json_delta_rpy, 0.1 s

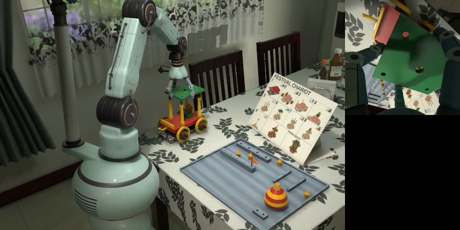R 458 58 224, 0 2 -100, 96 -28 -1, 110, tips 0 -43 149, 68 24 147, -69 26 148. Base. Camera -853 -871 961, 71 53 -47, 57 -82 -6

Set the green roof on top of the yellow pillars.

{"arm": {"position": {"x": -1.4, "y": 0.0, "z": -4.6}, "grip": 0.67}}
